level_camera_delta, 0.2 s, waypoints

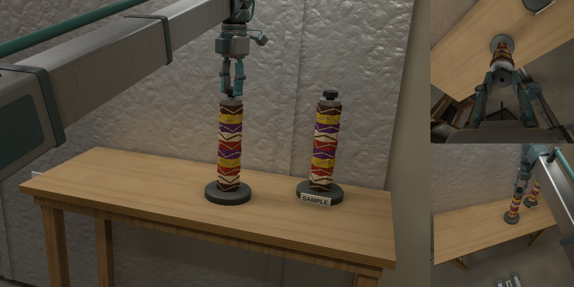R 48 206 1081, 0 100 0, 62 0 -78, 35. Camera 506, 1 31 95, 100 -3 0

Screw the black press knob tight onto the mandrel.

R500502500500543500490
